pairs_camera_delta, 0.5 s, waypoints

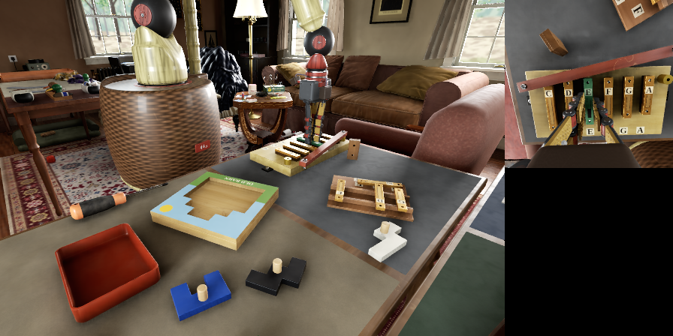R 188 -99 883, 1 90 43, -74 30 -60, 16. Camera 348, -1 -90 -43

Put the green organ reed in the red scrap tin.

position x=-2 y=-17 z=-10 rotation rx=+0.1 ry=+0.2 rz=-0.4 grip=-8
